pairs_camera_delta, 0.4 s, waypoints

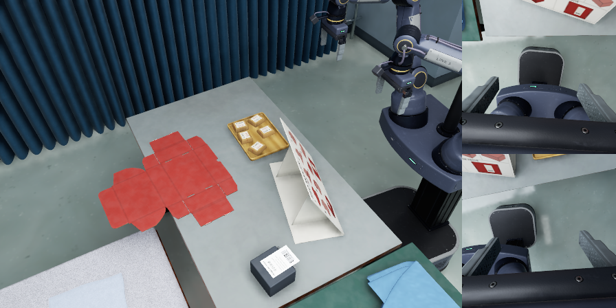R 391 -408 1591, 6 69 72, -35 -66 66, 110. L 525 -179 1349, 6 69 72, -35 -66 66, 110. Base. Camera 2132, -6 -69 -72

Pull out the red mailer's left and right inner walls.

R: position x=+0 y=-1 z=+1 rotation rx=-0.1 ry=+0.0 rz=+0.0 | L: position x=+0 y=-1 z=+1 rotation rx=-0.1 ry=+0.0 rz=+0.0 | base forward=+20 left=-102 turn_left=+1.0
